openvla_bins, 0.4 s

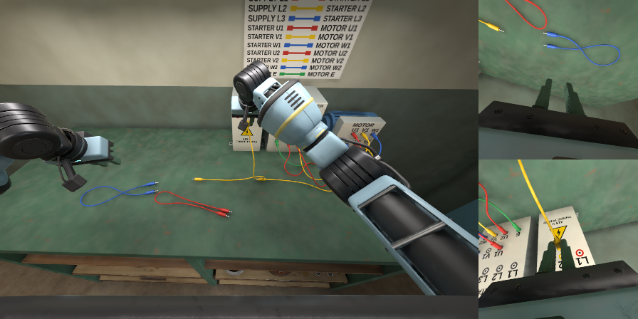R 33 -138 594, 1 26 97, -100 -2 2, 11. L -378 6 466, -9 25 96, -98 15 -14, 25. Base. Head 0 46. Camera 1347, 0 -70 -72

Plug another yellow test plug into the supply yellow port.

127 117 135 128 128 128 1 128 128 128 128 128 128 59 128 128 128 128 128
